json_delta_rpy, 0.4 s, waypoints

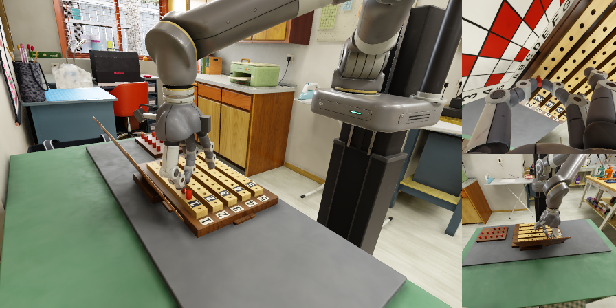R 649 37 93, -5 -5 -100, -73 -68 7, 6, tips 0 -15 175, 30 94 176, 0 14 177, -30 94 177. Camera 817 528 362, -47 -80 -37, -87 49 6

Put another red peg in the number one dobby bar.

{"arm": {"position": {"x": -0.1, "y": -0.6, "z": -21.4}, "grip": 0.00, "thumb": {"thumb_x": 0.0, "thumb_y": 28.0, "thumb_z": -15.3}, "index": {"index_x": 0.0, "index_y": 0.1, "index_z": -0.1}, "middle": {"middle_x": 0.0, "middle_y": -43.7, "middle_z": -27.7}, "ring": {"ring_x": 0.0, "ring_y": 0.3, "ring_z": 0.0}}}
